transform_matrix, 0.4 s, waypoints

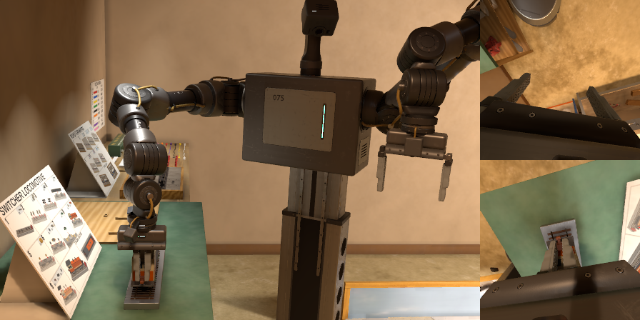R 586 -205 75, 1 1 -100, 55 -84 0, 11. L 440 367 349, 0 0 -100, 0 100 0, 110. Base. Camera 1477 489 605, -88 -44 -21, -45 89 4
right matrix: 0.837 0.547 0.010 0.586 0.547 -0.837 0.009 -0.205 0.014 -0.002 -1.000 0.075; gripper: 0.011
left matrix: -1.000 0.000 0.000 0.440 0.000 1.000 0.000 0.367 0.000 0.000 -1.000 0.349; gripper: 0.110
base: 0.000 0.000 0.000

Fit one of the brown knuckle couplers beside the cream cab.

right matrix: 0.837 0.547 0.011 0.586 0.547 -0.837 0.009 -0.205 0.014 -0.002 -1.000 0.074; gripper: 0.022
